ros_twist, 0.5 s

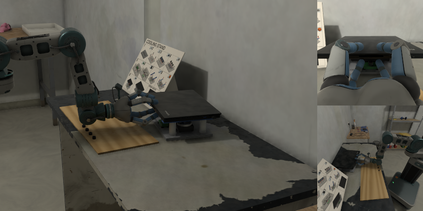R 500 -589 98, 56 -83 3, -57 -41 -71, 56, tips 0 -38 158, 38 0 157, 0 38 158, -38 0 158. Base. Camera -1012 -1143 641, 90 31 -32, 33 -94 1

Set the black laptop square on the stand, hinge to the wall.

twist: {linear: {x: -0.039, y: 0.057, z: 0.100}, angular: {x: 0.03, y: 0.03, z: -0.01}}
gripper: {position: 0.056}
thumb: {thumb_x: 0.000, thumb_y: 0.000, thumb_z: 0.000}
index: {index_x: 0.000, index_y: 0.000, index_z: 0.000}
middle: {middle_x: 0.000, middle_y: 0.000, middle_z: 0.000}
ring: {ring_x: 0.000, ring_y: 0.000, ring_z: 0.000}
cmd_vel: {linear: {x: 0.000, y: 0.000}, angular: {z: 0.000}}
